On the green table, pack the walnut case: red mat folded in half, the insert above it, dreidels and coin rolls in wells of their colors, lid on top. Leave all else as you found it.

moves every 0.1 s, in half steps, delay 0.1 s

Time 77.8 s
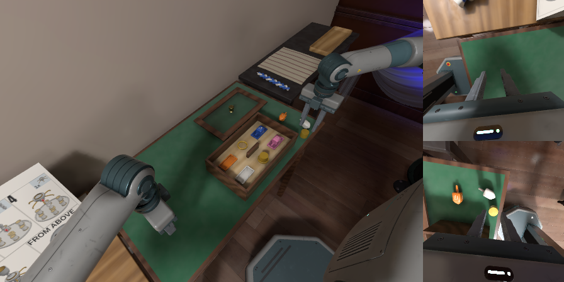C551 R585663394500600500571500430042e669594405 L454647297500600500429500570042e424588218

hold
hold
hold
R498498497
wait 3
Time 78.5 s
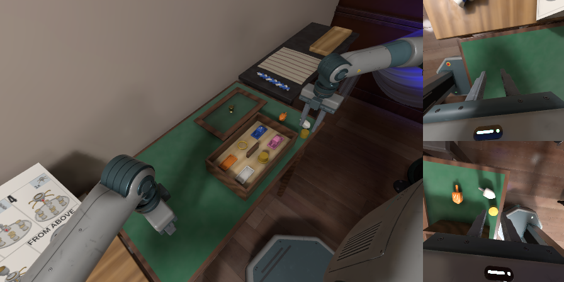C551 R585663394500600500571500430042e669594405 L454647297500600500429500570042e424588218

hold
R502512499
R502526499
R501542497
R499548498
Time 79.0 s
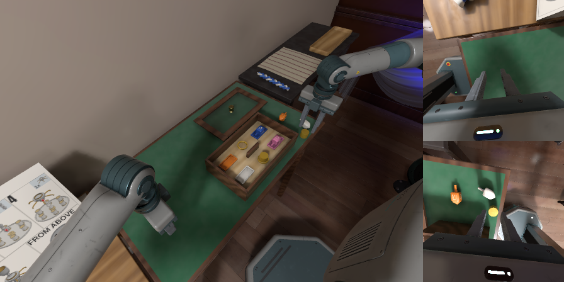C551 R585666394500600500571500430042e669595405 L454647297500600500429500570042e424588218

R501548497
R502542499
R502528499
hold
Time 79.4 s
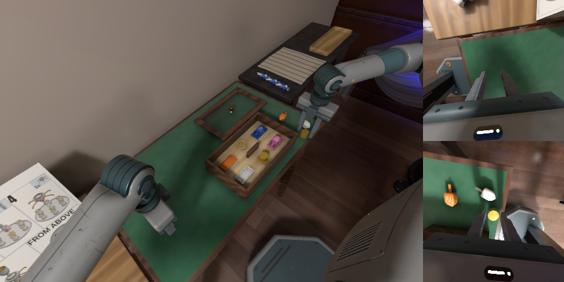C551 R585673394500600500571500430042e669598405 L454647297500600500429500570042e424588218

hold
hold
hold
R501498497500500500460
R501498497500500500460
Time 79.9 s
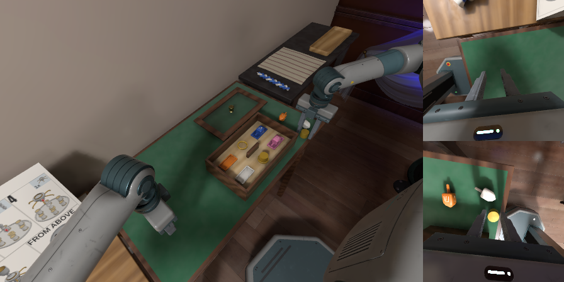C551 R585675394500600500571500430042e669599405 L454647297500600500429500570042e424588218

R501498497500500500469
hold
R500488500
R500466500
R492436498e491472505 Le500500504
R481406495e476462511
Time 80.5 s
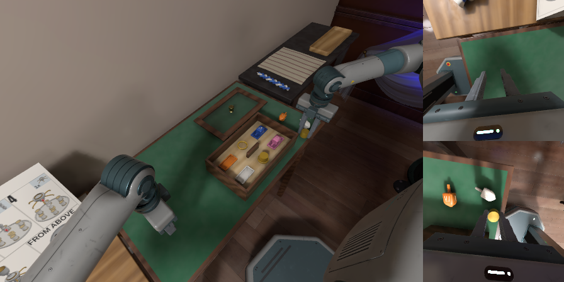C551 R585673394500600500571500430031e669598405 L454647297500600500429500570042e424588218

R459392488e453456522
R430396482e418456534
R404416476e388456542
R382442469
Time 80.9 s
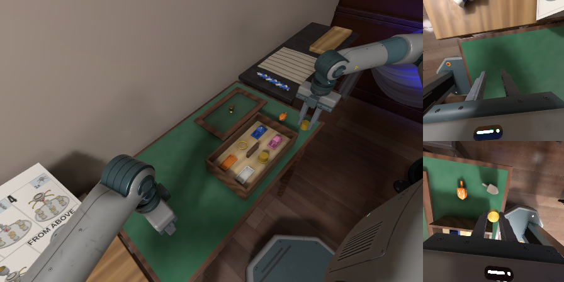C551 R580658393500600500571500430031e663592408 L454647297500600500429500570042e424588218

R371466466
R366484465
R363494464
R361498465e347488512
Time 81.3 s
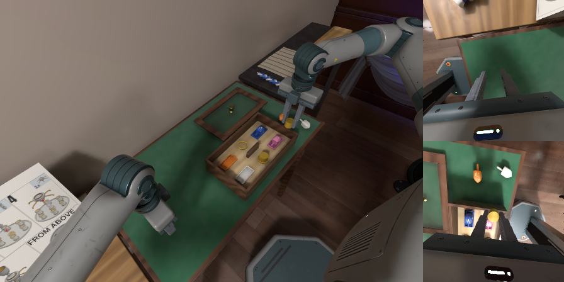C551 R560651388501600500571499430031e640587414 L454647297500600500429500570042e424588219

R361502465
R362508467
R367520466
R375534469
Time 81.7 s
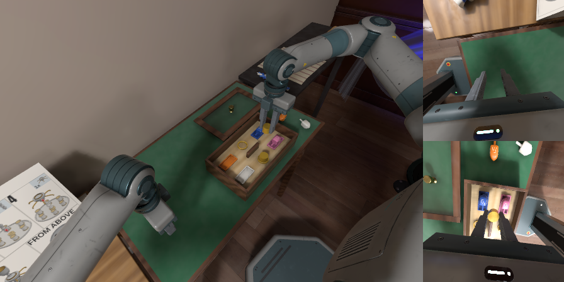C551 R537651383501600500571499430031e615585416 L454647297500600500429500570042e424588218

R397546475
R429552483
R460546490
hold
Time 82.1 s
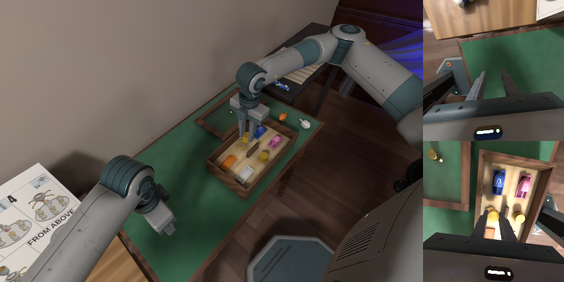C551 R519658378501600500571499430031e596589413 L454647297500600500429500570042e424588218

hold
hold
hold
hold
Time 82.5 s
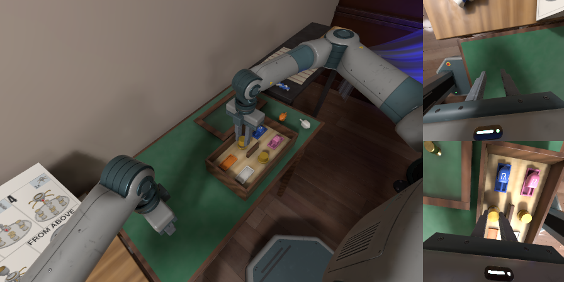C551 R517661378500600500571500430031e594591413 L454647297500600500429500570042e424588218

hold
hold
R504498500
hold
hold
R503498501
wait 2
R503508501
R502516499
R502522499
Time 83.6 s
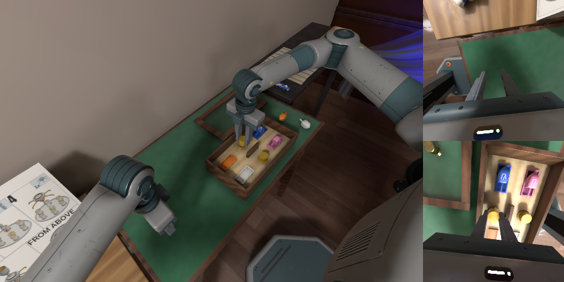C551 R517661378500600500571500430031e594591413 L454647297500600500429500570042e424588218

R502522499
R503516501
hold
hold
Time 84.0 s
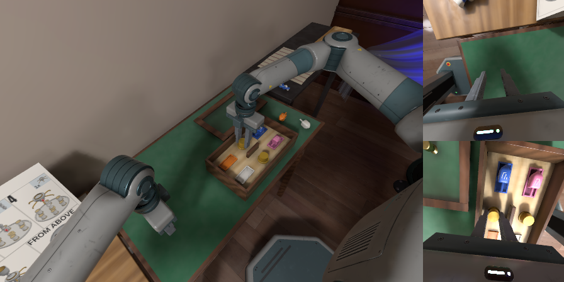C551 R517665378500600500571500430031e594593413 L454647297500600500429500570042e424588218

hold
hold
R503498498500500500511
hold
hold
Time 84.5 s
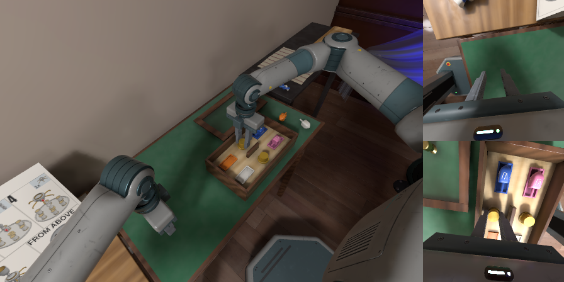C551 R517666378500600500571500430038e594594413 L454647297500600500429500570042e424588218

R502498499
R504488503
R507470505
R524450519e525468504
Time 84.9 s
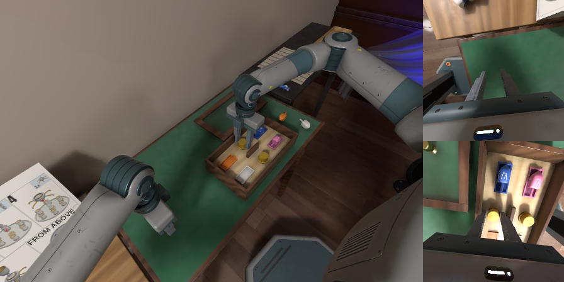C551 R517665378501600500571500430042e594594413 L454647297500600500429500570042e424588218

R548436537e556460510 Le499498503
R574436559500498500500
R592448575
R604466584500496500500
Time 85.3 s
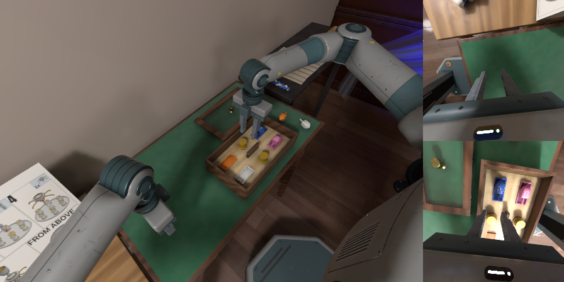C551 R525655384500600500572500430042e602588414 L454647297500600500429500570042e424588218

R609482588500494500500
R609490588500492500500
R610496587500492500500e623504496
R611502589500492500500
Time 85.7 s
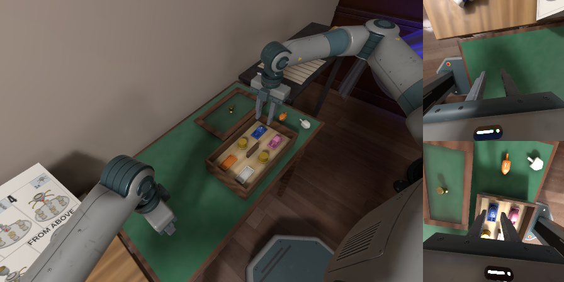C551 R542652399500600500574500433042e623587416 L454647297500600500429500570042e424587218

R611508589500494500500
R608520587500494500500
R600534582
R583548566
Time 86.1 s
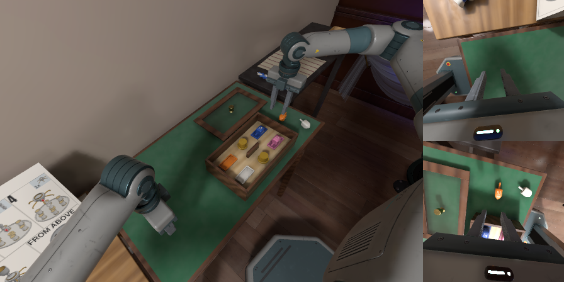C551 R559654413499600499577500436042e643589414 L454647297500600500429500570042e424588218

R558554546
R534546524
hold
R505510502502500499500
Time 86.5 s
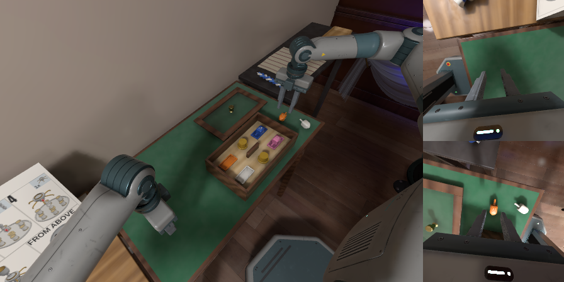C551 R568662420499600499577500436042e653594411 L454647297500600500429500570042e424588218

R502502499
hold
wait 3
R498498497
hold
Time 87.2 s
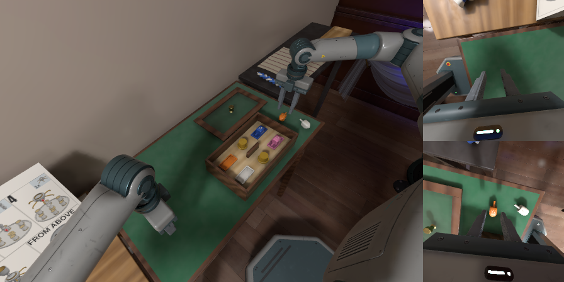C551 R569663421500600500577500436042e653594411 L454647297500600500429500570042e424588218

hold
hold
hold
R501510497
R501524497e494504501
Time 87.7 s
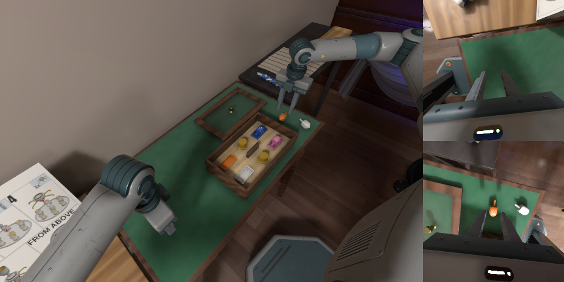C551 R568663421500600500577500436042e653594411 L454647297500600500429500570042e424588218

R501540497
R502548499
R502548499
R502542499
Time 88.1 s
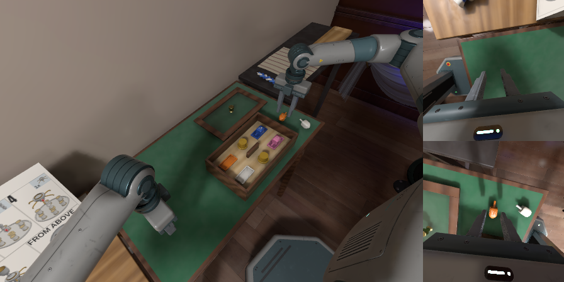C551 R568669420500600500577500436042e653596411 L454647297500600500429500570042e424587218

R501528497500498500500
hold
hold
hold
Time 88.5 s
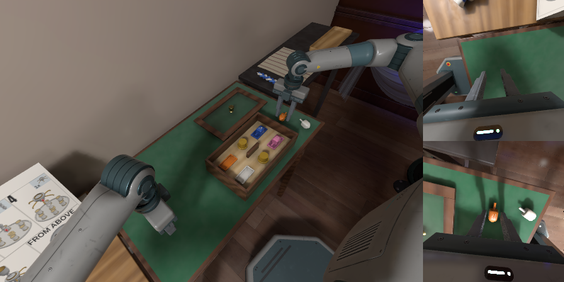C551 R568674420500600500577500437042e652598411 L454647297500600500429500570042e424587218

hold
R502498499500500500460
R502498499500500500460
R502498499500500500475
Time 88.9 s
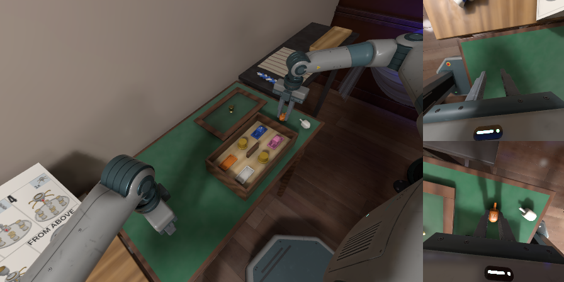C551 R568675420500600500578500437025e652598411 L454647297500600500429500570042e424587218

hold
R499486498
R498468497
R492438490
R482412480
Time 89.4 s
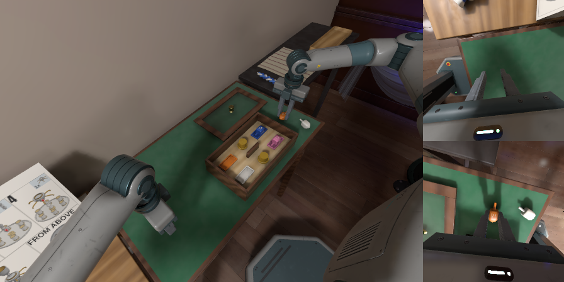C551 R568672420500600500577500437025e652597411 L454647297500600500429500570042e424587218

R463398463
R444400444500502500500e442456514
R426418429e420456517
R413438418500504500500
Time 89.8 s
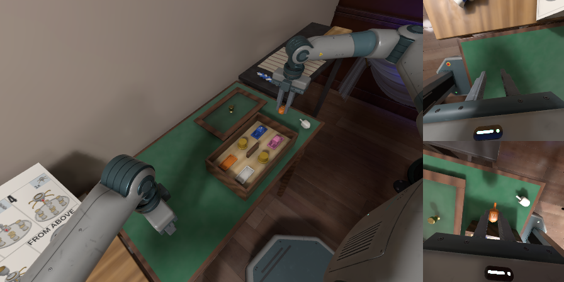C551 R562657414500600500577500436025e648592413 L454647297500600500429500570042e424587218

R406460408500504500500
R401478404500504500500
R400488402500506500500
R400494402e371490503
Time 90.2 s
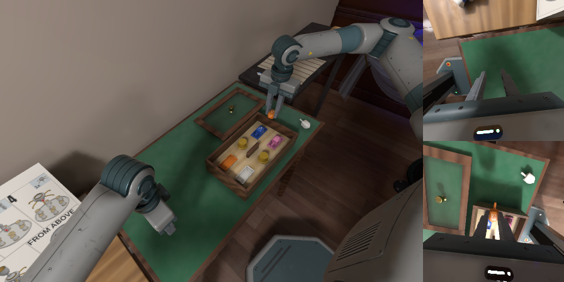C551 R546651400500600500576500435025e632587415 L454647297500600500429500570042e424587218

R400498402498506501500e370490497
R400498402e371486490
R400500402499506503500
R398500403
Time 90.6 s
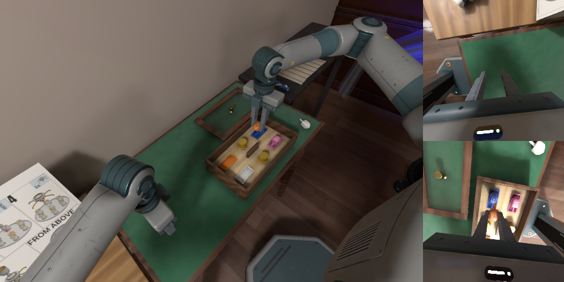C551 R530650385501600500574500432025e612585415 L454647297500600500429500570042e424587218

R398502403501506502500
R400508402
R404520405
R409534411
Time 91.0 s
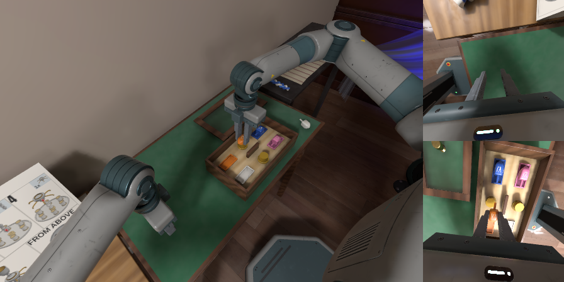C551 R513651370501600501572500430025e590584411 L454647297500600500429500570042e424588218

R425546427
R449552450
R473544472
hold
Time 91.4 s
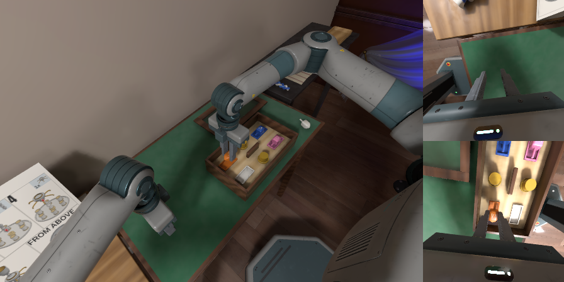C551 R501659358501600501572500430025e573588405 L454647297500600500429500570042e424588218

hold
R502502499
hold
hold
hold
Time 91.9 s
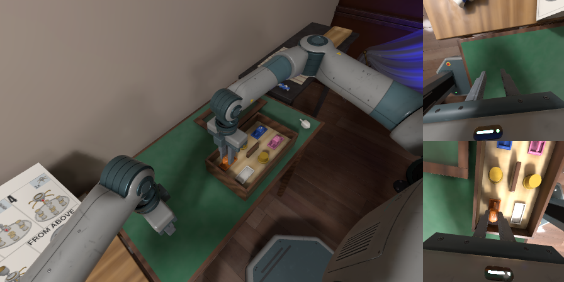C551 R500661357500600501572500430025e571590404 L454647297500600500429500570042e424588218

hold
R505498502
hold
hold
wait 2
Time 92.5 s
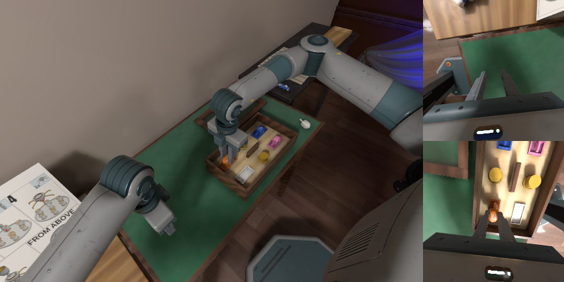C551 R501661358500600501572500430025e572590404 L454647297500600500429500570042e424588218

R503506501498502501500
R503516501
R503522501
R503524498
R503516498
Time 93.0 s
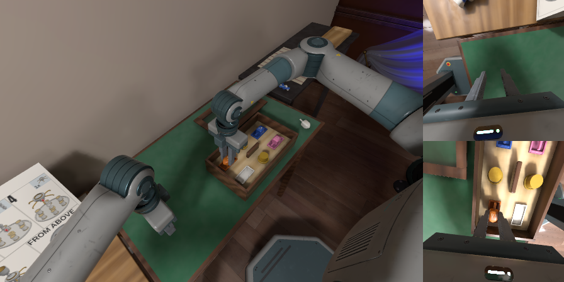C551 R501664358500600500571500430025e572592404 L454647297500600500429500570042e424588218

hold
hold
hold
R503498501500500500517
hold
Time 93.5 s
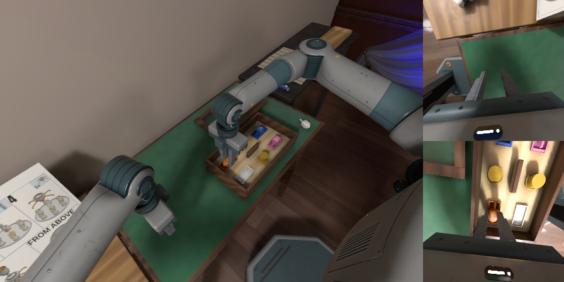C551 R501665358500600500571500430025e572593404 L454647297500600500429500570042e424588218

hold
R502498499
R502494499e500492500
R505478502
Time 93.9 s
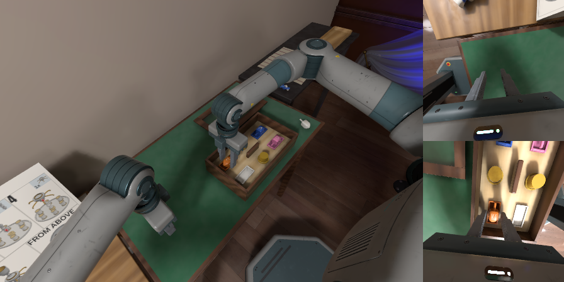C551 R501665358500600500571500430042e572593404 L454647297500600500429500570042e424588218

R513456507
R538436520500496500500
R565426535500492500500
R594438551500484500500
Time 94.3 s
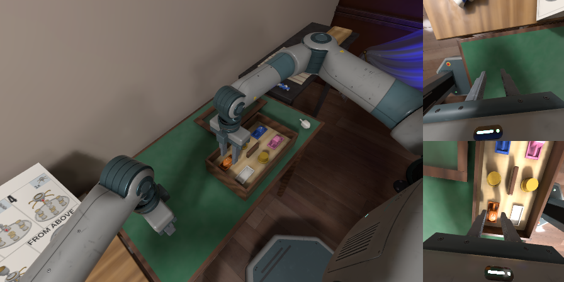C551 R504659359500600500572500430042e574589405 L454647297500600500429500570042e424588218

R614460560500474500500
R624480566500460500500
R627492569499450498500
R628496571501442497500e645506530
